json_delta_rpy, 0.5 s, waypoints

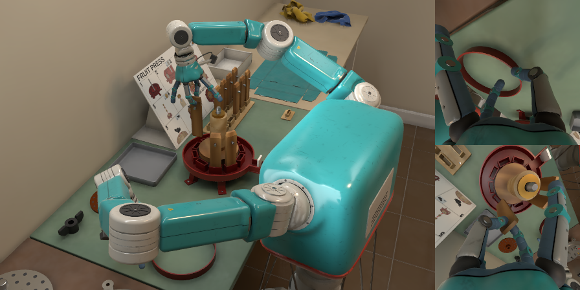R 491 -31 1041, -20 -6 -98, -27 96 0, 5, tips 0 -7 121, 81 0 120, 0 11 122, -78 0 121. L 369 352 833, -29 -18 -94, 79 52 -34, 20, tips 0 17 123, 96 0 108, 0 -16 123, -93 0 111. Base. Camera -257 950 1760, 45 -67 -59, -83 -56 0

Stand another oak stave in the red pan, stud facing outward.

{"right": {"position": {"x": -56.8, "y": 51.2, "z": -24.4}, "rotation": {"roll": 0.3, "pitch": -0.2, "yaw": -22.4}, "grip": 0.00, "thumb": {"thumb_x": 0.0, "thumb_y": 28.4, "thumb_z": -25.4}, "index": {"index_x": 1.8, "index_y": 0.0, "index_z": -1.1}, "middle": {"middle_x": 0.0, "middle_y": -41.0, "middle_z": -45.0}, "ring": {"ring_x": 2.3, "ring_y": 0.0, "ring_z": 1.2}}, "left": {"position": {"x": -0.3, "y": 0.1, "z": -0.4}, "thumb": {"thumb_x": 0.0, "thumb_y": -0.4, "thumb_z": -0.4}, "index": {"index_x": 0.4, "index_y": 0.0, "index_z": -0.2}, "middle": {"middle_x": 0.0, "middle_y": -0.3, "middle_z": 0.1}, "ring": {"ring_x": -3.6, "ring_y": 0.0, "ring_z": -3.5}}}
